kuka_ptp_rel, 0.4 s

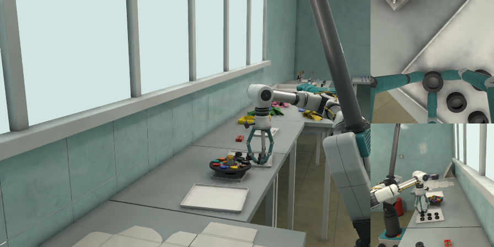R joints 123 69 -89 115 -79 102 -73, 493 -276 836, 0 0 -100, 50 -87 0, 29, tips 0 -20 200, 19 11 200, -18 11 200. Torso joints 129. Base. Camera -80 1295 1361, 51 -84 -21, -86 -51 -2

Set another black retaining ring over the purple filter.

PTP_REL {A1 0.11, A2 -0.14, A3 0.08, A4 -0.04, A5 0.13, A6 0.12, A7 0.13}
GRIP(11.6)
SET_thumb({thumb_x 0.0, thumb_y 14.9, thumb_z -4.5})
SET_index({index_x -18.4, index_y -10.7, index_z -8.0})
SET_middle({middle_x 18.2, middle_y -10.9, middle_z -7.9})
